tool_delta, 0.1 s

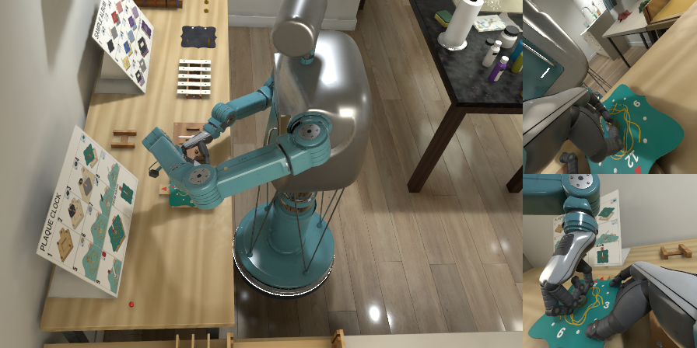R -125 1297 997, 4 55 -83, -100 0 -5, 50, tips 17 -1 124, 16 94 126, 5 35 76. L -119 1305 937, 0 100 -1, -100 0 3, 7, tips 19 -32 107, 18 -62 108, 6 -45 63. Base. Camera 1333, 7 79 61, 100 -8 0

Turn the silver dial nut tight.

R497500502501499501500t498500500i499499500m500500500 L500500501500500497502t500502500i500498500m500500500
